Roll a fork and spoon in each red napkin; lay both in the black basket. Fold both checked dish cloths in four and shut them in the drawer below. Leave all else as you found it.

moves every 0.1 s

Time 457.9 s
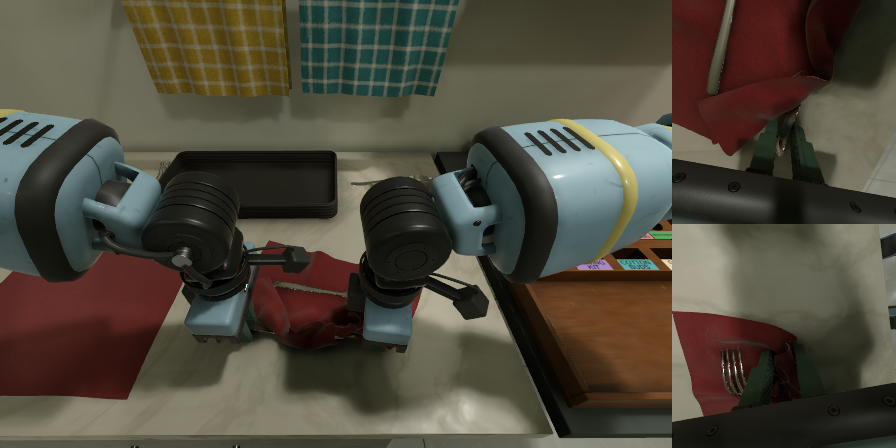C546 R520604298500600500487500401022e595529294 L474604300500600500497500400017e403522286 E500545

hold
R500500500500500500496 L500500500500500500496
hold
R500500500500500500496 L500500500500500500497
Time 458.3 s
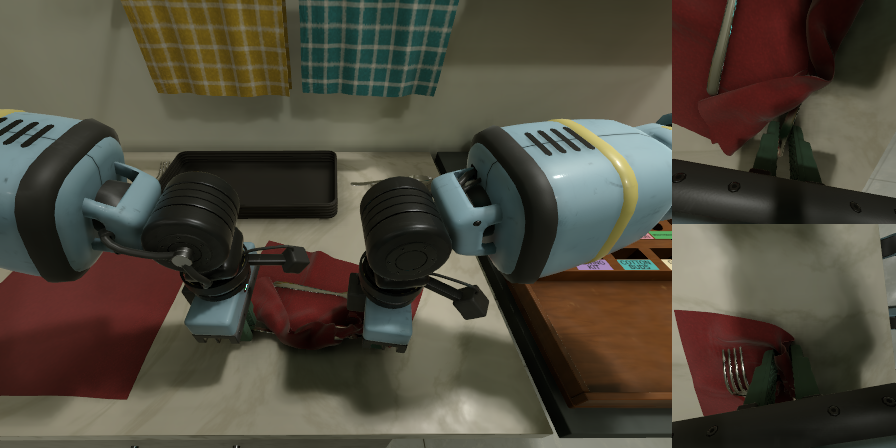C546 R520604298500600500487500401014e595529294 L474604300500600500497500400011e403522286 E500545

hold
R500500500500500500497 L500500500500500500497
hold
L500500500500500500505
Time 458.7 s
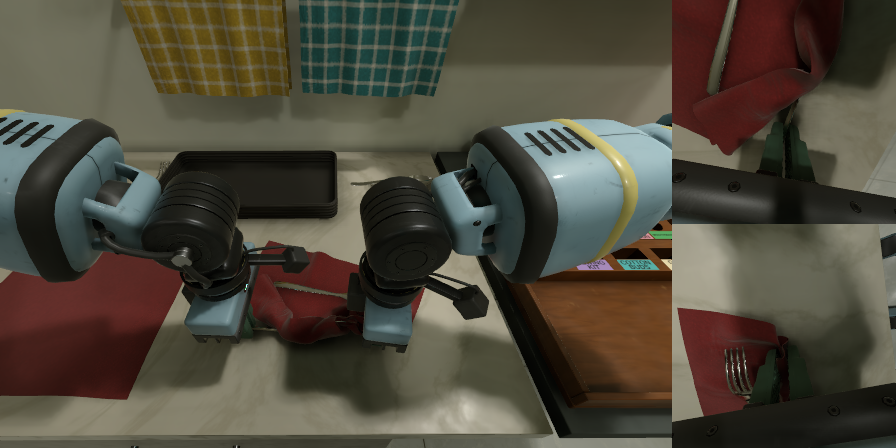C546 R520604298500600500487500401011e595529294 L474604300500600500497500400005e403522286 E500545

hold
hold
hold
R500500500500500500497
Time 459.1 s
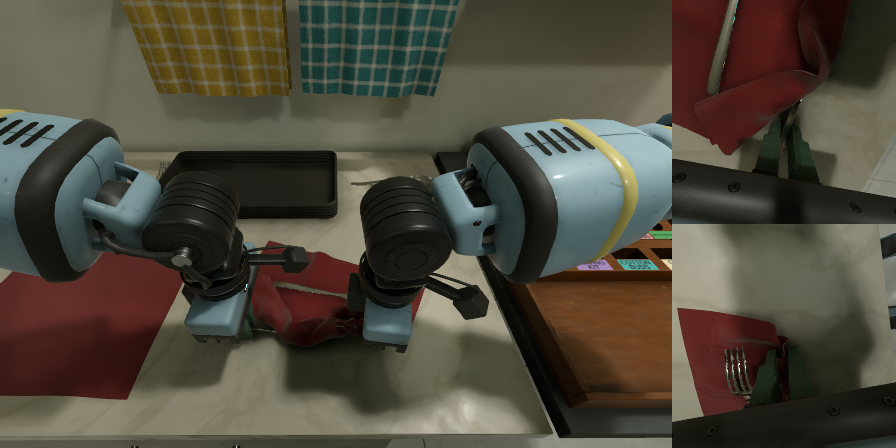C546 R520604298500600500487500401010e595529294 L474604300500600500497500400010e403522286 E500545

hold
R500500500500500500497 L500500500500500500497
hold
R500500500500500500504 L500500500500500500497
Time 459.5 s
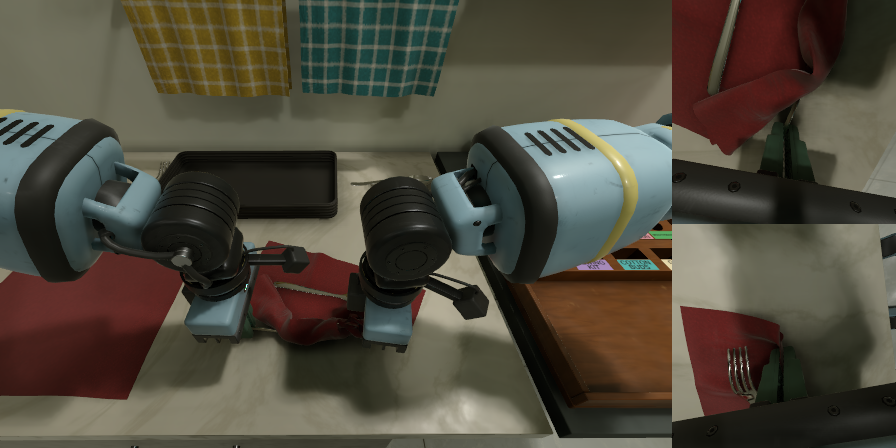C546 R520604298500600500487500401003e595529294 L474604300500600500497500400003e403522286 E500545

hold
L500500500500500500504
hold
hold
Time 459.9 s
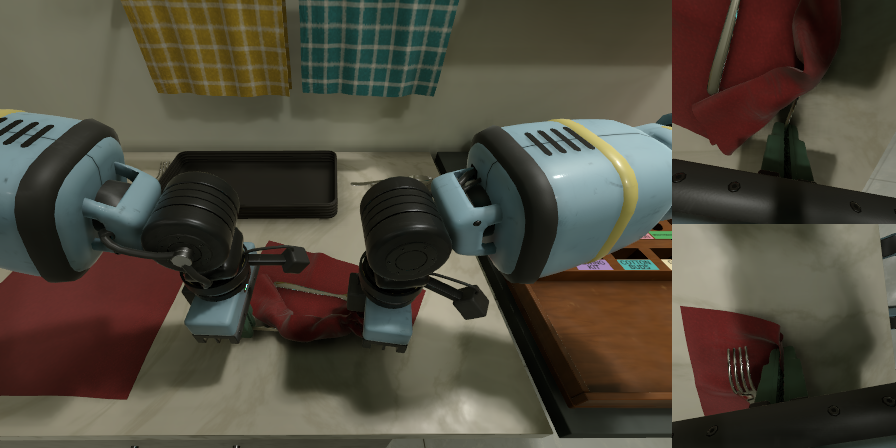C546 R520604298500600500487500401003e595529294 L474604300500600500497500400003e403522286 E500545

hold
R500500500500500500497 L500500500500500500497
hold
hold
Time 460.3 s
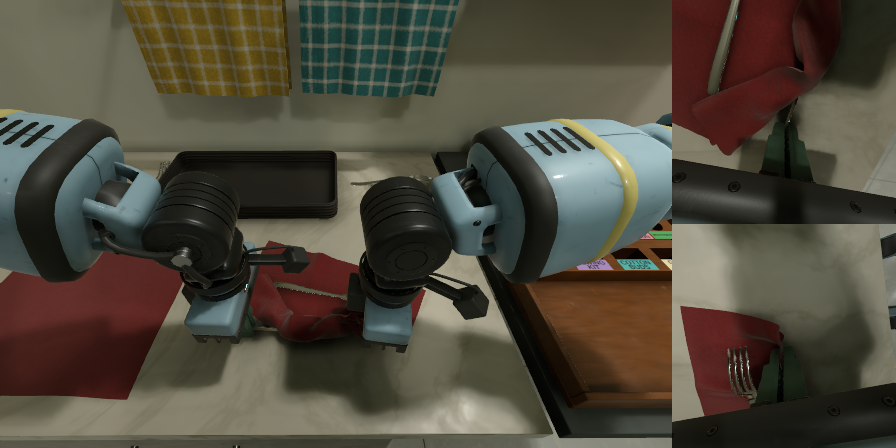C546 R520604298500600500487500401002e595529294 L474604300500600500497500400002e403522286 E500545

R500500500500500500505 L500500500500500500505
hold
hold
hold
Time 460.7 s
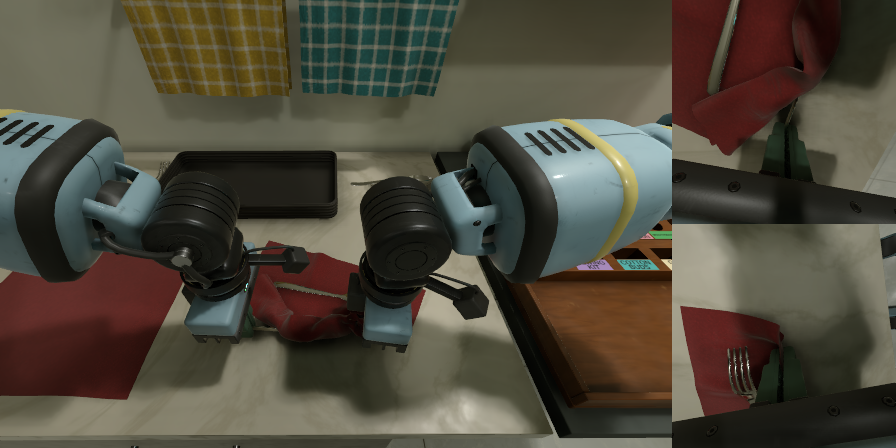C546 R520604298500600500487500401003e595529294 L474604300500600500497500400002e403522286 E500545

hold
hold
hold
L497499500
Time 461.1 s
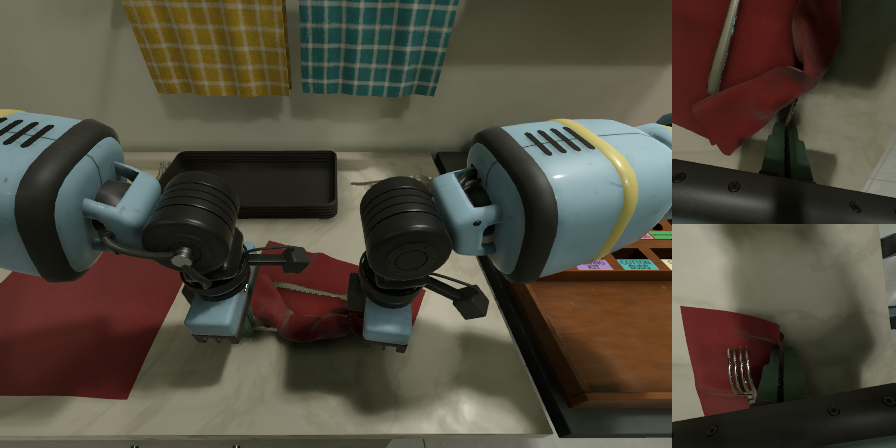C546 R520604298500600500487500401003e595529294 L474604300500600500497500400002e403522286 E500545

L495498500
L495498500
L495498500
L494498500
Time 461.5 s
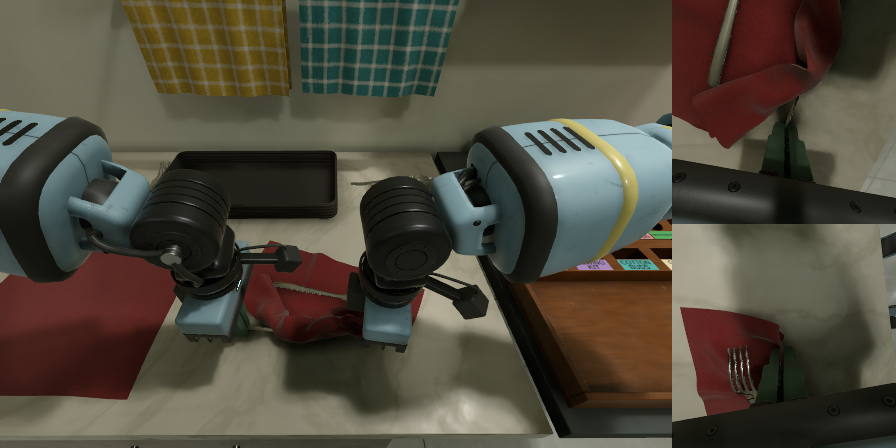C546 R520603298500600500487500401002e595529294 L472603300500600500496500400002e401521284 E500545

L494498501500499500500
L493499501
L494499500
L494500500
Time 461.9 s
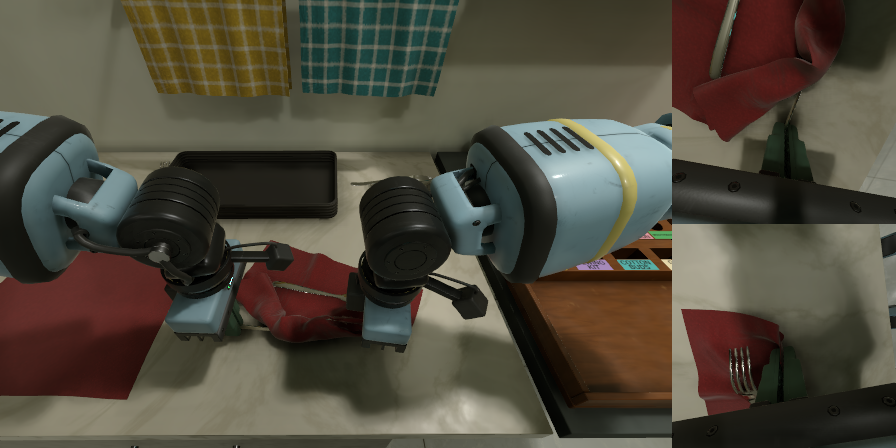C546 R520603298500600500487500401003e595529294 L469603300500600500497500400002e399522283 E500545

L493500500
R500500500500500500500 L500500500500500500500
hold
hold
